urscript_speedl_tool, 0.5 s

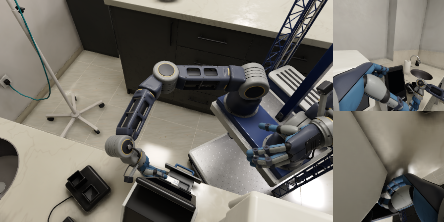R 1 784 252, 91 31 -26, -29 95 13, 17, tips 12 24 104, 18 53 105, 3 53 105, -10 49 102. L 214 429 225, -76 54 36, 52 19 83, 81, tips 13 10 103, 18 -89 104, 3 -89 105, -11 -90 102. Camera 1722, 1 82 57, 100 -2 0

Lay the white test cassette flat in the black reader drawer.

speedl(in_tool([-0.004, -0.004, -0.022, -0.01, 0.08, 0.01]), a=5) # right
rq_move(104) # right
set_thumb([0.000, -0.027, 0.000]) # right
set_index([0.000, 0.026, 0.000]) # right
set_middle([0.000, 0.027, 0.000]) # right
set_ring([0.000, 0.033, 0.000]) # right
speedl(in_tool([0.000, 0.000, 0.000, 0.00, 0.00, 0.00]), a=5) # left
rq_move(0) # left
set_thumb([0.000, 0.000, 0.000]) # left
set_index([0.000, 0.000, 0.000]) # left
set_middle([0.000, 0.000, 0.000]) # left
set_ring([0.000, 0.000, 0.000]) # left
